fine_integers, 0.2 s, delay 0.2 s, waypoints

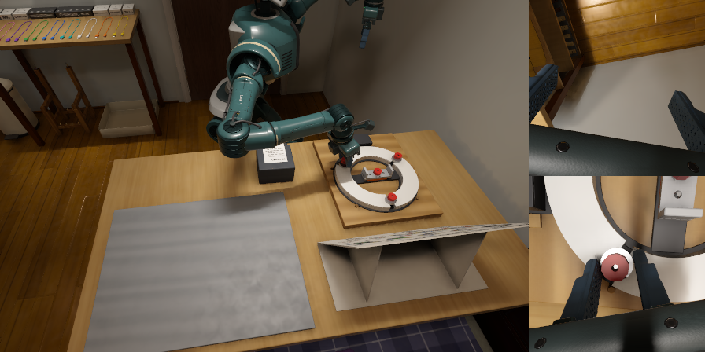R 407 -339 74, 26 21 -94, 63 -77 0, 32. L 389 150 266, 0 0 -100, 0 100 0, 110. Base. Camera 321 -1083 792, -16 63 -76, 96 27 1
40728,-33903,7421,-28160,-10057,-4890,3233,38857,15031,26560,-21,31407,-3,11000,0,0,0

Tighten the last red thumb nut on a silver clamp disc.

40722,-33804,7410,-21430,-20541,-2452,3233,38867,15045,26553,-23,31410,-4,11000,39,21,-6
